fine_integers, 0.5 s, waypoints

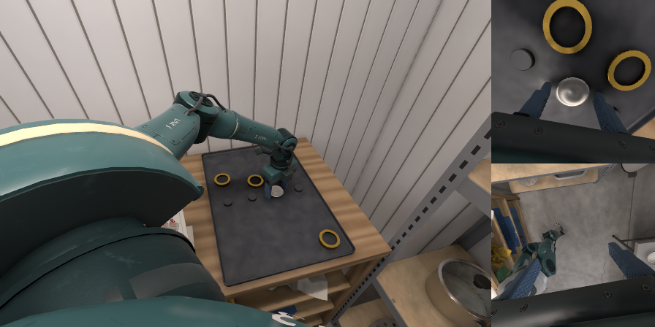R 113 -427 437, 0 0 -100, -34 -94 0, 110. L 514 409 26, 0 1 -100, 100 -6 0, 68. Base. Head 50 42. Camera 83 64 634, 48 57 -67, 77 -64 0
11263,-42706,43722,30954,-5350,-24,11000,51373,40878,2619,-22858,-21458,-19,6795,0,0,0,8721,7313

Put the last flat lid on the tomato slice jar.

11265,-42693,43698,30953,-5350,-26,11000,51383,40910,2821,-22852,-21461,-25,4895,15,-8,0,8703,7313
